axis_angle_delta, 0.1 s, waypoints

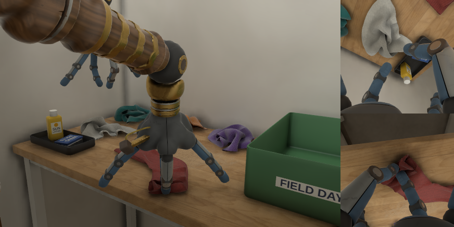R 322 -163 22, 13 9 -99, 80 58 16, 0, tips 0 -9 181, 139 0 163, 0 10 179, -136 0 166. L 549 231 199, 0 0 -100, -26 -97 0, 41, tips 0 30 179, 146 0 158, 0 -30 179, -144 0 160. Base. Camera -181 -481 339, 83 50 -25, 52 -86 0

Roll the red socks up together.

right position: -0.1 0.0 -0.2; rotation: -0.14 0.98 -0.12 0.2; thumb: 0.0 2.8 -2.0; index: -0.8 0.0 0.5; middle: 0.0 -3.4 -2.5; ring: 0.8 0.0 0.5
left position: 0.0 0.0 0.0; rotation: -0.45 0.00 -0.89 0.9; gripper: 3.9; thumb: 0.0 0.0 0.0; index: 0.0 0.0 0.0; middle: 0.0 -0.1 0.0; ring: -0.3 0.0 -0.3
base: 0.0 0.0 0.0
